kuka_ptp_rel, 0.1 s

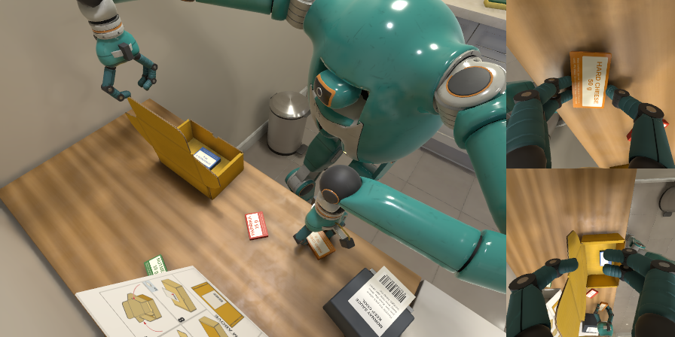R joints 103 66 -59 77 -83 104 20, 567 -274 224, -3 6 -100, -96 -29 1, 32, tips 0 -25 129, 12 24 131, -12 24 131. L joints 75 74 -65 132 -102 82 67, 361 214 16, -1 -1 -100, 99 -15 0, 46, tips 0 30 145, 12 -33 146, -12 -33 146. Torso joints 428. Base. Camera 645 347 655, -34 -49 -80, -83 56 1

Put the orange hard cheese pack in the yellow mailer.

R: GRIP(31.8)
L: GRIP(30.3)
